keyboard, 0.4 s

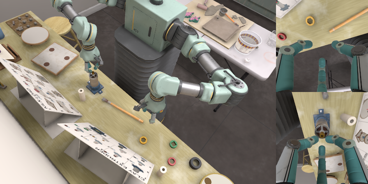R -163 817 684, 0 100 0, -98 0 -22, 20, tips 0 -18 146, 16 9 147, -15 9 147. L 145 814 430, 0 100 0, -85 1 53, 52, tips 0 34 147, 29 -17 147, -30 -17 147. Base. Camera 989, 8 83 56, 99 -10 0

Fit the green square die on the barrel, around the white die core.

R> a42 r12 w68 L> d69 f43 s42 q11 x1
